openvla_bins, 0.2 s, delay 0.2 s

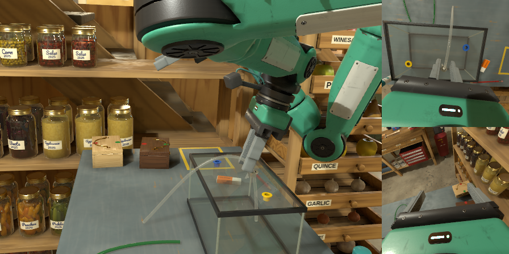R -75 -159 902, -88 47 6, -7 -26 96, 110. L 109 68 717, -33 91 26, -6 -30 95, 24. Camera 414, 5 -95 -30

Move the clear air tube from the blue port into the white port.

128 128 128 128 128 128 255 130 117 124 128 128 128 74
